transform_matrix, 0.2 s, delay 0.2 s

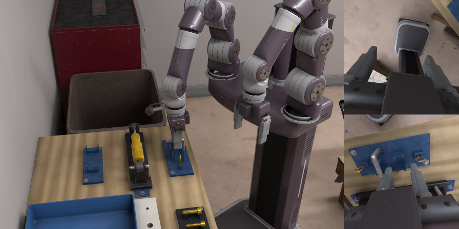R 392 -66 73, -3 2 -100, 50 87 1, 35. L 280 164 191, 0 0 -100, 0 -100 0, 94. Camera 1202 918 997, -53 -66 -54, -78 63 0
right matrix: -0.868 0.495 -0.027 0.392 0.495 0.869 0.024 -0.066 0.035 0.007 -0.999 0.073; gripper: 0.035
left matrix: 1.000 0.000 -0.003 0.280 0.000 -1.000 -0.001 0.164 -0.003 0.001 -1.000 0.191; gripper: 0.094

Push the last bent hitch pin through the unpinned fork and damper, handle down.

right matrix: -0.867 0.496 -0.053 0.329 0.494 0.869 0.033 -0.089 0.063 0.003 -0.998 0.074
left matrix: 1.000 0.000 -0.001 0.280 0.000 -1.000 0.001 0.164 -0.001 -0.001 -1.000 0.191
